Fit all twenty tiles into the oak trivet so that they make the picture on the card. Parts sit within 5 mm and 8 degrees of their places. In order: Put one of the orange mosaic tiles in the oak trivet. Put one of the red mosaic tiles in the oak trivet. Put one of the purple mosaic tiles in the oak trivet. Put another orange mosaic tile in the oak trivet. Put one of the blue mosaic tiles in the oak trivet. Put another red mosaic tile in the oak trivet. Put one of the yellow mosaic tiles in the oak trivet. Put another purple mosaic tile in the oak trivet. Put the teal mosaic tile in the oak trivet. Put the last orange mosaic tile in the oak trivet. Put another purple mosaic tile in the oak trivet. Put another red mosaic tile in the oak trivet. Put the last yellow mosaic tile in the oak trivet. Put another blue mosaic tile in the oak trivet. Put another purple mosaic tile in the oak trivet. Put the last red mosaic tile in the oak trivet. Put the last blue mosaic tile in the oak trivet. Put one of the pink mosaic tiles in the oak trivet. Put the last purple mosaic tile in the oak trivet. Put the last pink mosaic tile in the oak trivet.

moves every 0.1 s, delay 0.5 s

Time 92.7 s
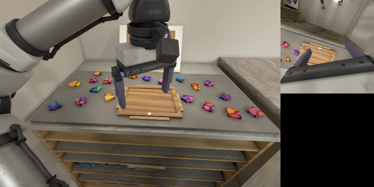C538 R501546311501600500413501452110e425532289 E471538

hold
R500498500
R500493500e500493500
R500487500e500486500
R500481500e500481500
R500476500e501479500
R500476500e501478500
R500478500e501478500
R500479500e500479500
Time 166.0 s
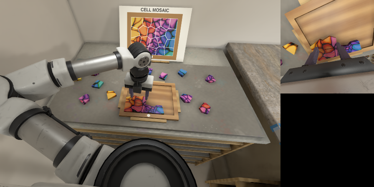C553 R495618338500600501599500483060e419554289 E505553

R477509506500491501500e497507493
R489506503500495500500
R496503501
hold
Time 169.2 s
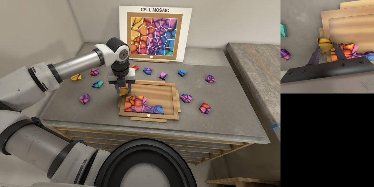C553 R481620347500600501600500502044e417556283 E505553

hold
hold
hold
R500501500
R499502501500499500500
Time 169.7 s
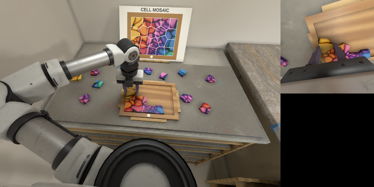C553 R487621347500600501600500493044e418556288 E505553

R499504501
R500505500
R501504499
R500503498
R500503499
R499504499
hold
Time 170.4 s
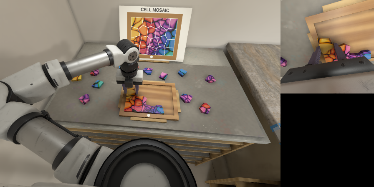C553 R487622347501600500600500494044e418557288 E505553

R500501500500500500510
R500500500500500500503
hold
hold
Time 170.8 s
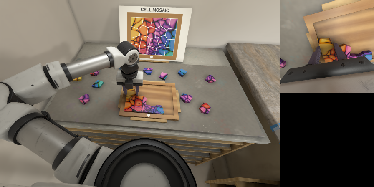C553 R487623347500600501600500494044e418557288 E505553

hold
hold
hold
hold
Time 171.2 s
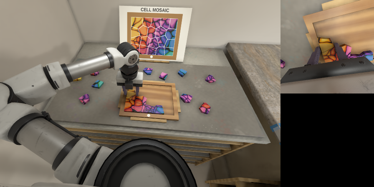C553 R487624347500600501600500494054e418558288 E505553

hold
R500495500
R501489500500500500517
R508484502
R517482505500499500500
R531485509500498500500e516492527
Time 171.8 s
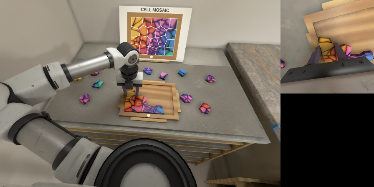C553 R487624347500600501600500494047e418558288 E505553

R542491512500497500500e524494538
R551496513500496500500e531494544
R556499514500495500500e536496546
R558500515500496500500e540498545
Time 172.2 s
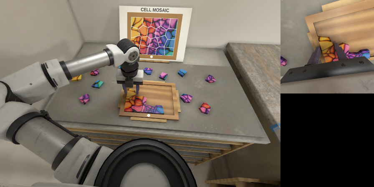C553 R488620347500600501600500494047e419556288 E505553

R558500516501496500500e544498542
R558500515501496500500
R558500515500496499500
R558500515500496499500
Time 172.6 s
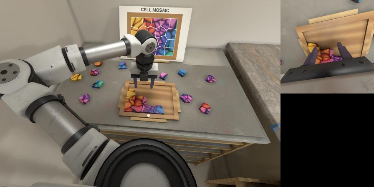C553 R505615352500600500600500498064e428552303 E505553

R558500515501496499500
R557500515501496500500
R557500516501496500500
R558500516501496499500
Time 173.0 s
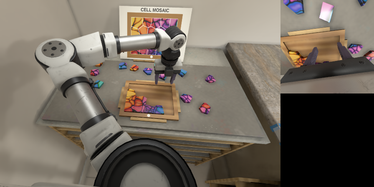C553 R530615358500600501600500504064e448551322 E505553

R558501515500496499500
R556507515500496499500
R553513514501496500500
R544515512501497500500
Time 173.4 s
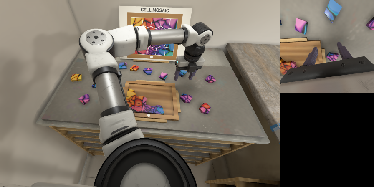C553 R559615366500600500599500511064e477552336 E505553

R533512510501497499500
R519509507
R509506504
hold
